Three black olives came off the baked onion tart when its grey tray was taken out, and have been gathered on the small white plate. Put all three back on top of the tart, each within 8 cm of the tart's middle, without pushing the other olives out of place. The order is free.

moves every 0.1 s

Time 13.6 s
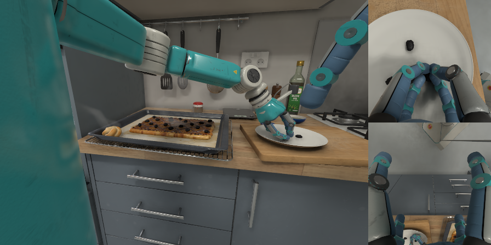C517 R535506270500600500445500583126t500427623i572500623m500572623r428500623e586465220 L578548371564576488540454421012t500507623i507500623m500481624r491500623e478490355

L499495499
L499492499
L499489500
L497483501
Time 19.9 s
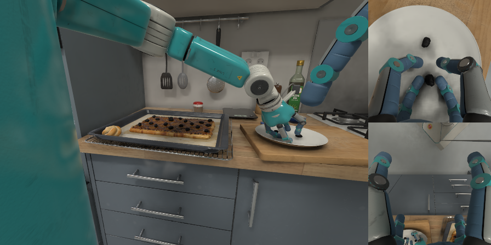C517 R535505270500600500445500583126t500427623i572500623m500572623r428500623e586465220 L580548371563575519571454447030t500522623i522500623m500479623r478500623e480478355

hold
Lm500499500
hold
Lm500500501
Lt500496500i496500500m500504500r504500500
L498500499m500505500
Li496500500m500505500r504500500
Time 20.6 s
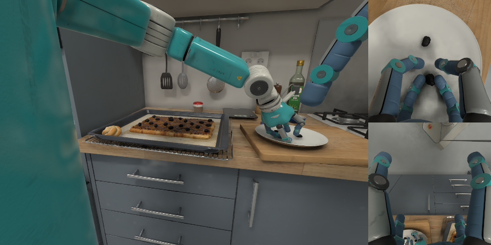C517 R535505270500600500445500583126t500427623i572500623m500572623r428500623e586465220 L579548371563575519571454447023t500519623i519500623m500482623r482500623e480478355

Lt500496500i496500500m500503500
L499498500i496500500m500499499r499500500
Lt500496500i495500500m500499499
Lt500496500i495500500
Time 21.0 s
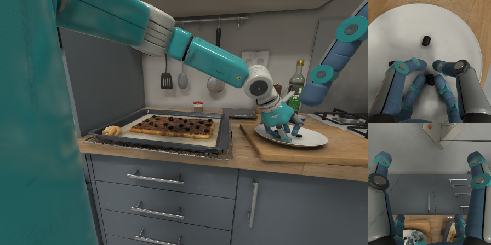C517 R535505270500600500445500583126t500427623i572500623m500572623r428500623e586465220 L579548371563575519571454447020t500515623i514500623m500482623r481500623e480478355

Lt500496500i495500500
Lt500496500i495500500
Lt500496500i495500500m500499500
Lt500496500i495500500
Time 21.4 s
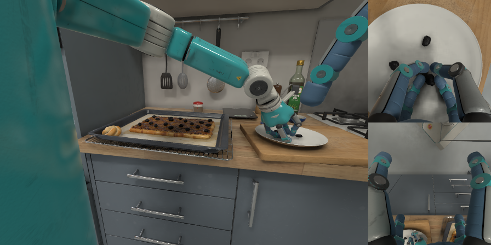C517 R535505270500600500445500583126t500427623i572500623m500572623r428500623e586465220 L579548371563575519571454447015t500510623i509500623m500481623r481500623e480478355

Lt500496500i495500499
Lt500496500i494500499
Lt500495500
Li497500499
